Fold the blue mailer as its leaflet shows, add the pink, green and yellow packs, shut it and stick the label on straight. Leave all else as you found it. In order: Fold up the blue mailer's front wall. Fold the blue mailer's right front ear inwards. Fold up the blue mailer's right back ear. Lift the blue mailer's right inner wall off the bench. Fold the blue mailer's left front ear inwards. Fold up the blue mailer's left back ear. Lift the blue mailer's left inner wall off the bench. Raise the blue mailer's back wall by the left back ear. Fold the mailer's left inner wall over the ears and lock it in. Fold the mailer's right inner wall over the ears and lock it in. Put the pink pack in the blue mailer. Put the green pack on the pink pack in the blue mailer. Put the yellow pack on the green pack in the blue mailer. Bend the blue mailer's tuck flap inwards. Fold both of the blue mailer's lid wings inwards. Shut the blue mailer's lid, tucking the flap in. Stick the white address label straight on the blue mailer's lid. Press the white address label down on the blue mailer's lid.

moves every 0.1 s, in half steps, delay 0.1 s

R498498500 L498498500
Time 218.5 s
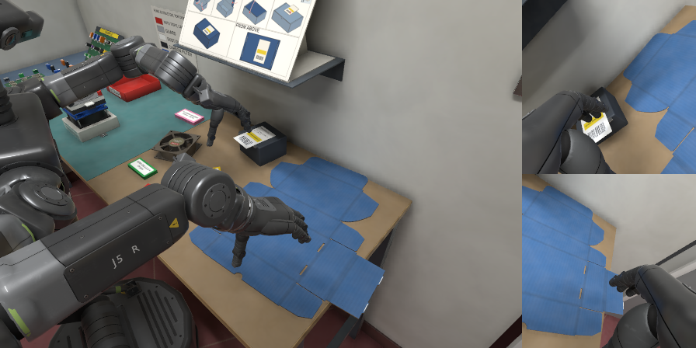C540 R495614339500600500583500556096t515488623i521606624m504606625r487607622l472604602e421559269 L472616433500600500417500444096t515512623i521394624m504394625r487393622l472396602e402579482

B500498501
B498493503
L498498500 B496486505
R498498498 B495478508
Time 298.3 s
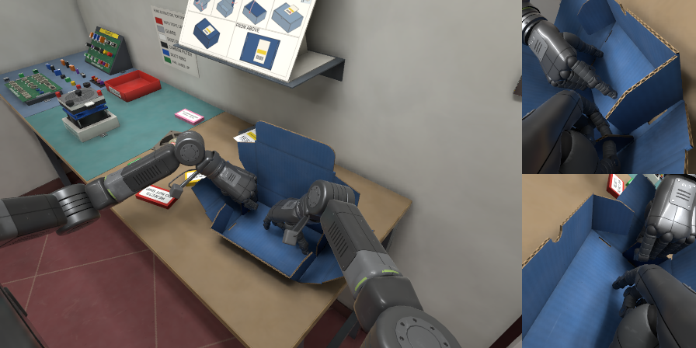C540 R506656377504600506425499566074t514485621i514604624m506544574r490540566l478539560e534599286 L482652402522592532417500556000t518462606i519448607m506456562r490458556l478459551e385629380

Rt502507502
hold
Ri502487503
hold
Rt503507501i503487503
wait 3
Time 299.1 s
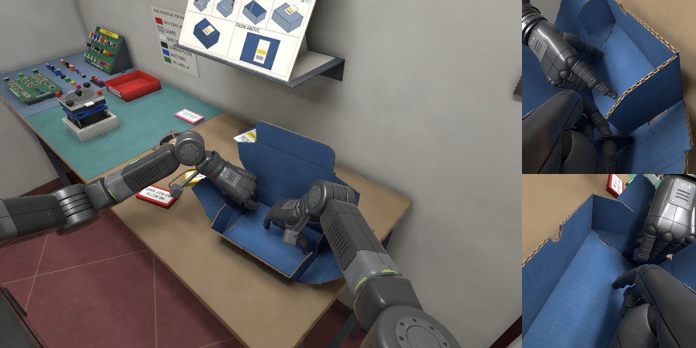C540 R506656377504600506425499566074t514485621i515605624m506544574r490540566l478539560e534599286 L482652402522592532417500556000t518462605i519448607m506455562r490458556l478459551e385629380

hold
hold
hold
Rt503507502
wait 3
R503500488i503487504e507490491
R504460483e516470484
R506422481498500502500e522456479
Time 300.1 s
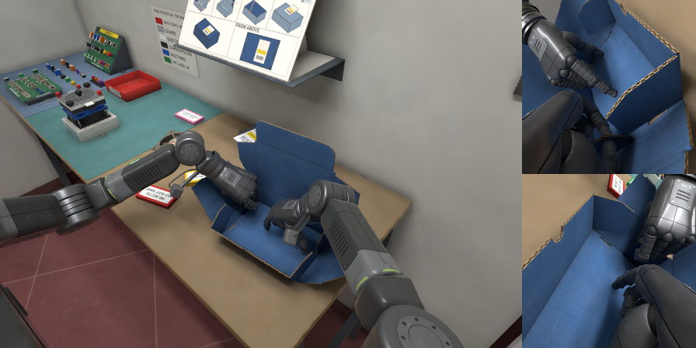C540 R506656376504600504425500566067t516490623i516600625m506544574r490540566l478539560e534598285 L482652402522592532417501556000t518462605i519448607m506455562r490458556l478459551e385629380

R510398479502500502500t499498501i499502500e525452471 L498518504
R522404463507500505500t498496500i498511497e528462450
R538418449511498509500i498512497e532476430
R553430437516498512500i499508497
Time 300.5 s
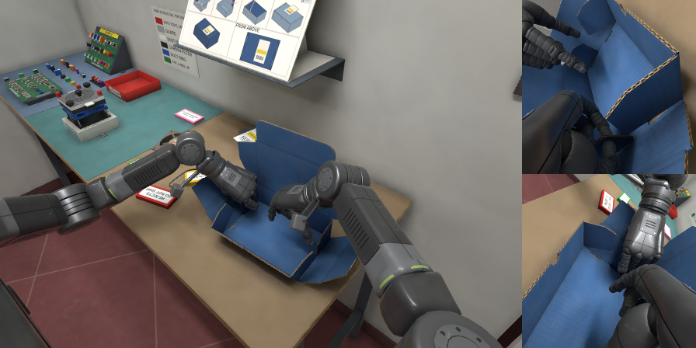C540 R509638371502600507425497566068t516489623i516599626m506544574r490540566l478539560e539590279 L482652402522592532417501556000t518462605i519448607m506455562r490458556l478459551e384629380

R554438431518496512500
R556442429516496512500
R553444433516496512500
R535464458
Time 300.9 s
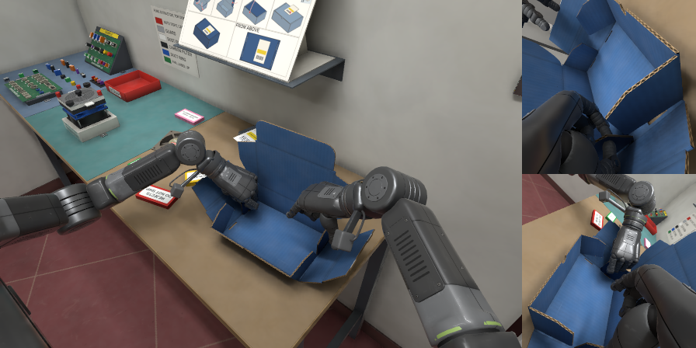C540 R519626358494598518425483563069t515488623i516601625m506544574r490540566l478539560e545589262 L483652402522592532417500556000t518462605i519448607m506455562r490458556l478459551e384629380

R516484482
hold
R498502504500500500500
hold
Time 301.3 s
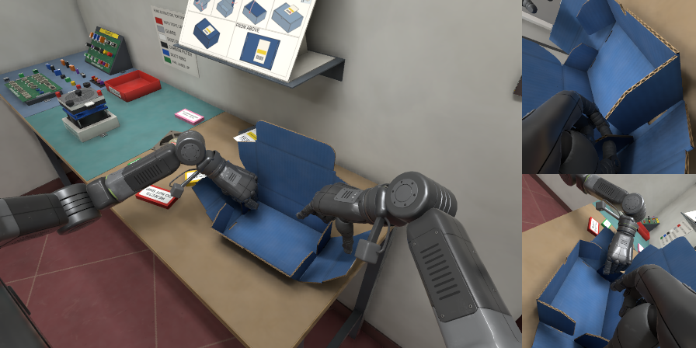C540 R523622354491597521425479562069t515488623i516601625m506544574r490540566l478539560e546589255 L483652402522592532417500556000t518462605i519448607m506455562r490458556l478459551e384629380

hold
Ri500505498
Rt516510502i501512496m500500505r500500501
Rt548539497i504522490m499510532r499500517l500500504
Rt560569479i508534479m498553551r496526548l496508529
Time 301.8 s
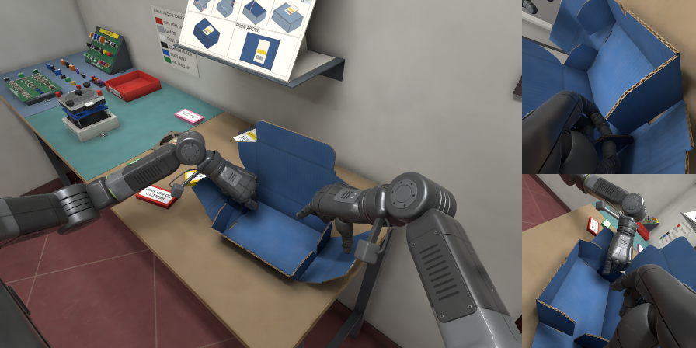C540 R523622354491597522425479562069t518489624i516603625m506544575r490540566l478539560e546589255 L483652402522592532417500556000t518462605i519448607m506455562r490458556l478459551e384629380

Rt540589459i509532477m498598530r491578547l488543544
Rt500581455i508525478m500599496r493598518l480574526
Rt481551470i504512488m501562476r496577488l484575498
Rl494543485
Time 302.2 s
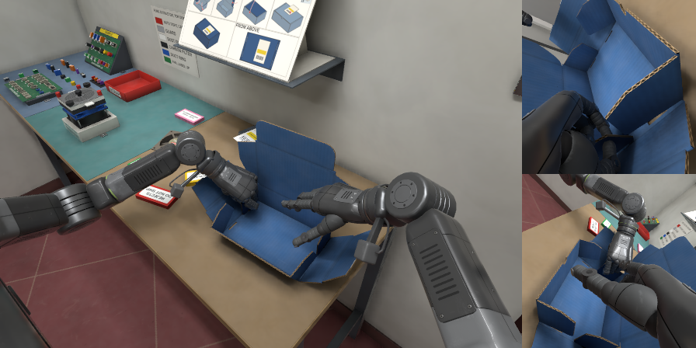C540 R523622354491597522425479562041t579579588i525638604m503631620r483607620l465575605e546589255 L483652402522592532417500556000t518462605i519448607m506455562r490458556l478459551e384629380

Rt489508496i501503496m500506494r501510491l500512491
R500506498500500502500t493504499r500506494l501504495
R504536481507498507500l500505495e499518470
R508572463514498513500i500503496
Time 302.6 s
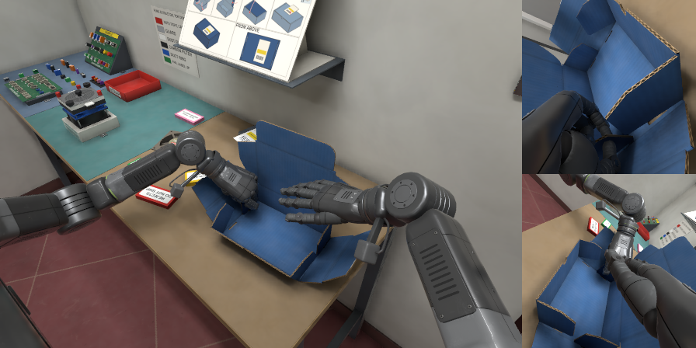C540 R523623354491597522425479562030t558602576i527640601m504654602r483642601l460618590e546589255 L483652402522592532417500556000t518462605i519448607m506455562r490458556l478459551e384629380

R513596452518498516500t499501499r500501499l500502498
R511600454520498518500t501500499
R507592471520498518500
R501584488518498520500t500500499e482556482
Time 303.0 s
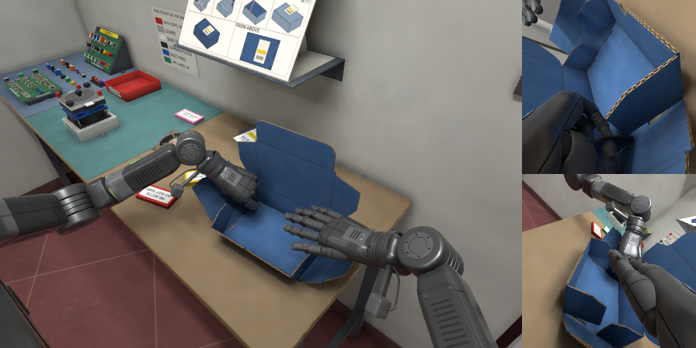C540 R524636347482594530426467559029t555604575i526641601m504654602r483644598l460623585e544599244 L483652402522592532417500556000t518462605i519448607m506455562r490458556l478459551e384629379

R498572500516500520500
R499564508514500518500
R504544518509500511500
R509528525
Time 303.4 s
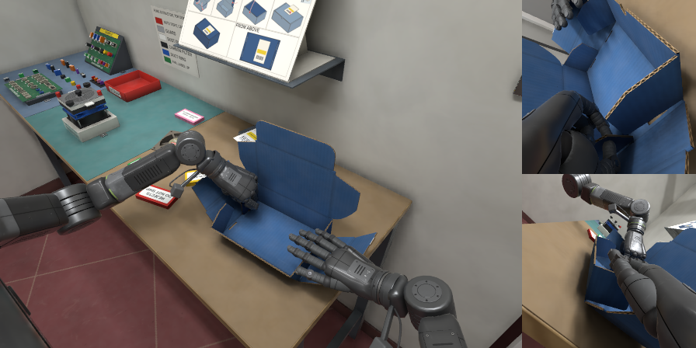C540 R524653345469585542432449553028t555604574i526641601m504654602r483644598l460623585e540610242 L483652402522592532417500556000t518462605i519448607m506455562r490458556l478459551e384629380

R516514530
R516512532
R514516533
R510518531i501502497
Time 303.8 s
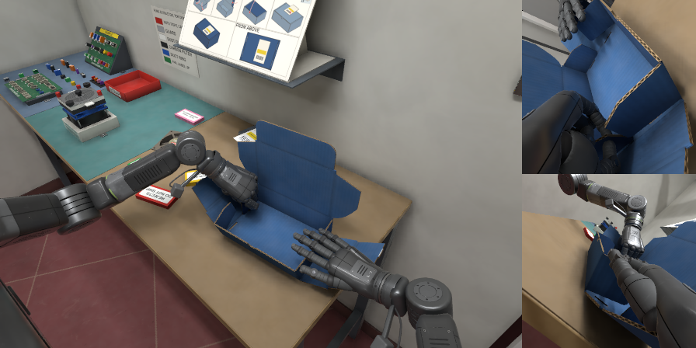C540 R526657350467584544433446552029t555604574i526642599m504654602r483644598l460623585e539613248 L483652403522592532417500556000t518462605i519448607m506455562r490458556l478459551e384629380

R505522524494496503500i501502496
R500526514489492505500
R497530506485488508500i502502496
R492532503485488510500i502501497
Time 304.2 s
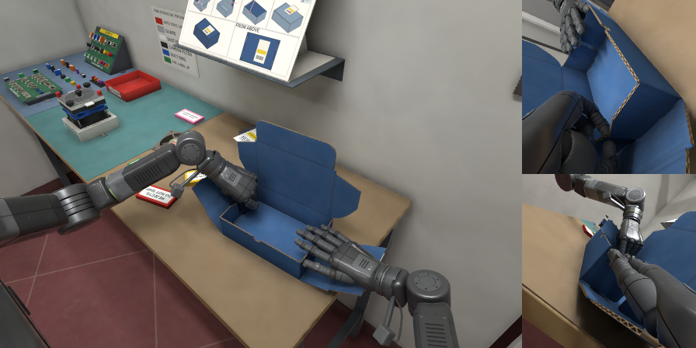C540 R528660354464584541434446552030t555604574i525644597m504654602r483644598l460623585e537615256 L483652403522592532417500556000t518462605i519448607m506455562r490458556l478459551e384629380

R490526503489490505500i503500499
R490522501i504499500
Ri504499499l499497503
Ri505499499l499497504
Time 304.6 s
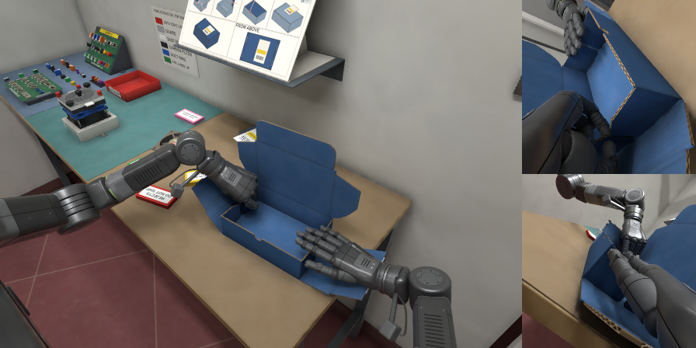C540 R528661355457583535434445551032t555604574i525647593m504654602r483644598l461625582e536616262 L483652403522592532417500556000t518462605i519448607m506455562r490458556l478459551e384629380

Ri505500498l499496504
Ri505500498 L498514502
Ri505500498l499495505 L498510502
Ri504500498l499495507 L498506502t501488493i502512492m500500501
Ri504500498l499494508 Lt500500499i500501500m500500501
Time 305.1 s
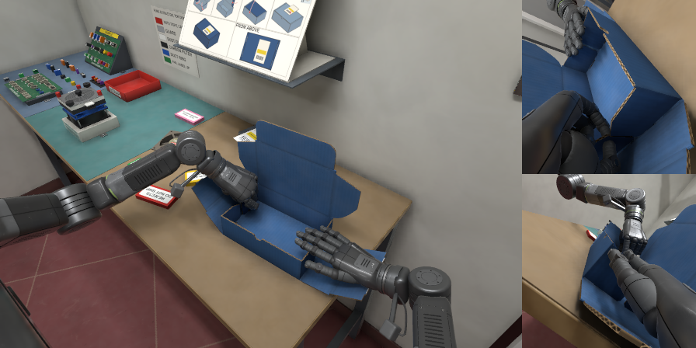C540 R528662355457583535434445551032t555604574i527648591m504654602r483644598l460625582e536616262 L483652403521592532417500556000t518462605i519448607m506455562r490458556l478459551e385629380

Ri503500498 Lt500501500i500499500m500499500
Ri503500498l499494507 Lt500502500i500498500m500499500
Ri502500498 Lt500502500i500497500m500500501
Ri502500498 Lt500503500i499497500m500501501
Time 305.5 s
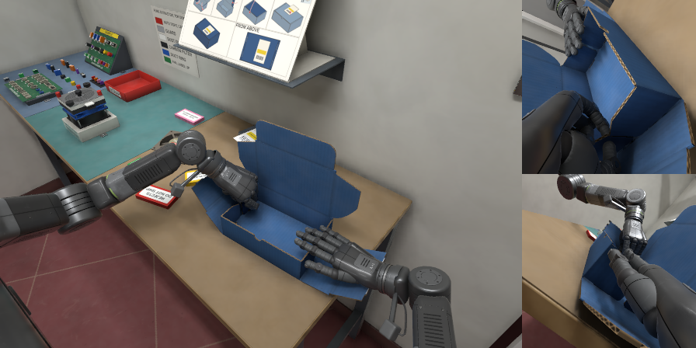C540 R528662355457583536434445550033t555604574i528649590m504654602r483644598l460626582e536616262 L483652403521593532417500556000t518463605i519447607m506454561r490458556l478459551e385629380

Ri502500498l499494507 Lt500507502i499493500m500501503r500500503l500501502
Ri502500498l499493507 Lt500505501i499493500m500504508r500501504l500502505
Ri502499498 Lm500502510r500502508
Rl500492508 Lm500500515
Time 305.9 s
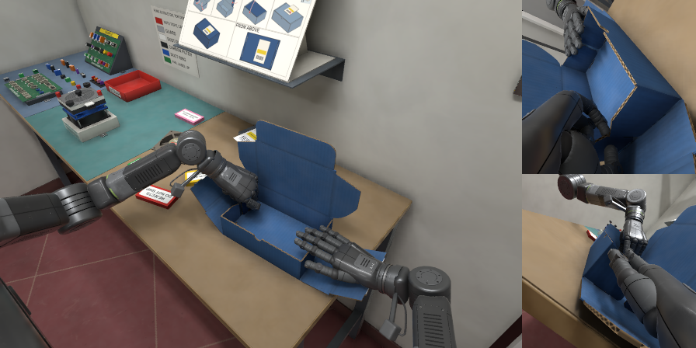C540 R528662355457583536434445550033t555604574i528649589m504654602r483644598l460625582e536616262 L483652403521592532417500556006t517469606i519441607m507456562r490458558l478460553e385629380

Ri501499499l500492508 L498492502t500506500i499494500m499498514l501500502
Ri499495504l501490510 L500462502t499508501i498492500m499498513r500500502l501500502
Ri498497506l501490511 L500428504t499505500i499494500m499498511r500500502
Ri497496507 L498398504t499507501i499492500m500499502l500500502
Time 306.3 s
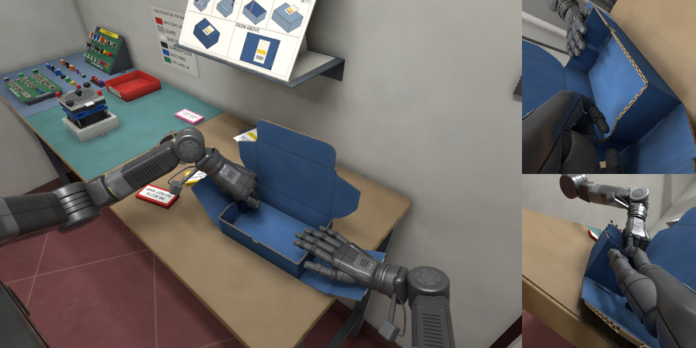C540 R527662355458584536433445550032t555604574i530648588m504654602r483644598l459625582e536616261 L482650402521592532417500556011t518472606i518436607m506457574r490460564l478461557e385628381

Ri497498506 L475398513496500502500t499505500i499496500m500500499
Ri498497506l501491510 L441422529488502503500t499509502i499491500m500502496
Ri499496505l501490510 L411452545483502506500t498512509i498488508m500501498
Ri501496505l501490510 L396472554481502506500t499509508i499489509m500500496
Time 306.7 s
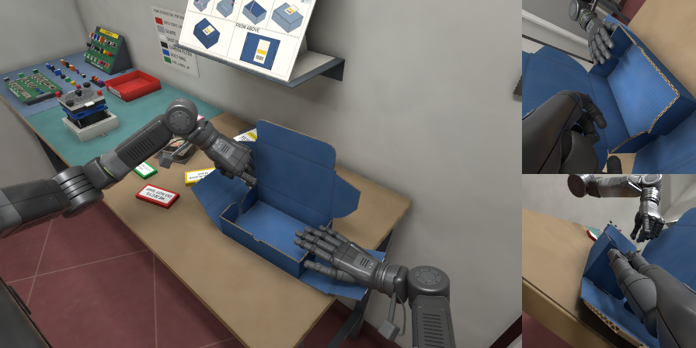C540 R527661355458583536433445550032t555604574i525647593m504654602r483644598l459624584e536616261 L478632405520594529417500556025t516481607i516426608m506456578r490460566l478461559e385620386

Ri502497504 L392482555481502508500t499505505i499494507
Ri502497504 L392486555481502508500t499502502
Ri502496505 L392486555481502508500
Ri503496505 L394484555481502508500t500501501
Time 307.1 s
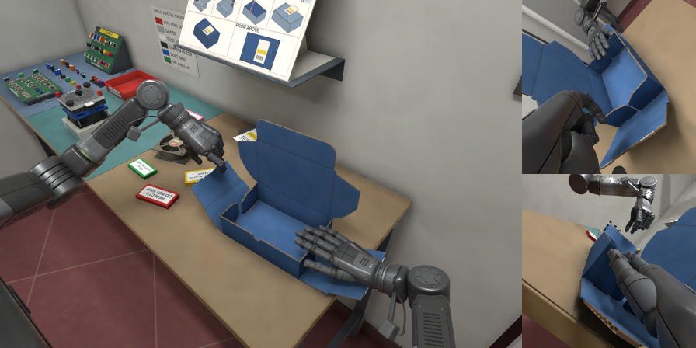C540 R527661355458583536433445550031t555604574i525646594m504654602r483644598l460623585e536616261 L457627415516597517418504557039t515490615i515416616m506456574r490460566l478461559e373616389

Ri503496505 L415488544485500506500t501500500
Ri503496505l501491509 L455492525490500503500
Ri503496504
L502498500
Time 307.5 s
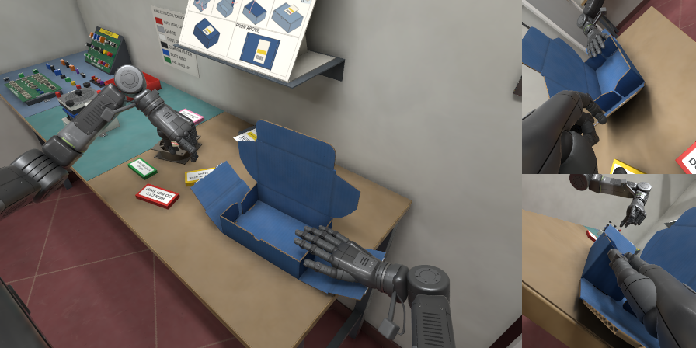C540 R527661355458583536433445550031t555604574i526645595m504654602r483644598l460623585e536616261 L440625422513599506418507557040t515491616i515416617m506456574r490460566l478461559e366612390

Ri503496504
R495522495i503495505l500491509
hold
L500498498
Ri502496505
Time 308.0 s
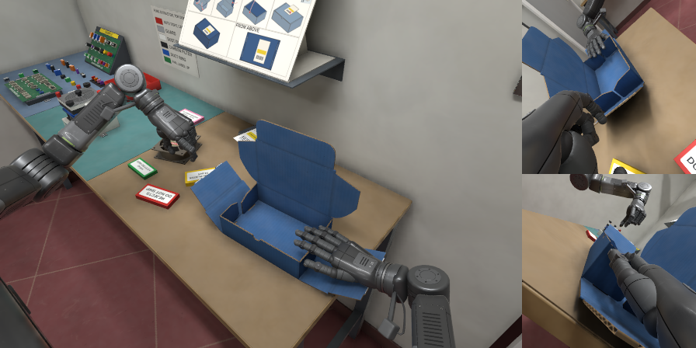C540 R527661355458583536433445550029t555604574i527642597m504654602r483644598l461623585e536616261 L440625422513599506418507557040t515491616i515416617m506456574r490460566l478461559e366612390

L500498498
Ri502496504l499491509
Ri502497504
hold
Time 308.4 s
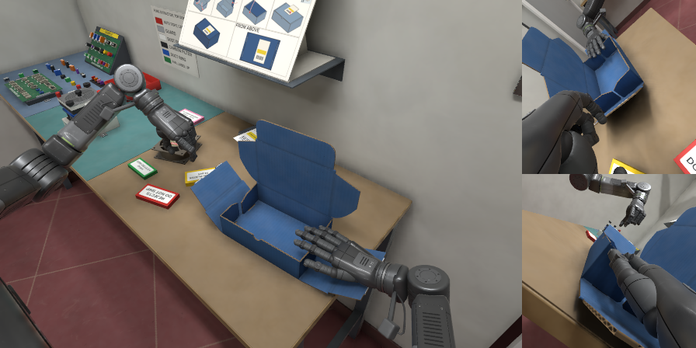C540 R527661355458583536434444550029t555604574i527643598m504654602r483644598l461623585e536616261 L440625422513599506418507557040t515491616i515416617m506456574r490460566l478461559e366612390

Ri501497503
Ri501495505 Li500499501m500500501
Ri502495505 Lt500505504i502494505m500499511
Ri502498502l499491508 Lt503512507i504486508m499488532
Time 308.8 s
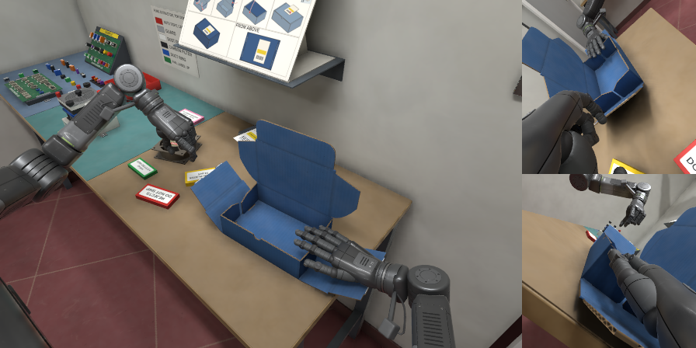C540 R527661355458583536434444550029t555604574i527642598m504654602r483644598l460623585e536616261 L440625422513599506418507557040t515491616i515416617m506456574r490460566l478461559e366612390

Lt496517507i505482506m499459547
Lt498515504i506486503m500446539
Ri502498502 Lt502510501i506493500m501450519
Ri502498502l500491509 Lt502505500i504498500m501472503
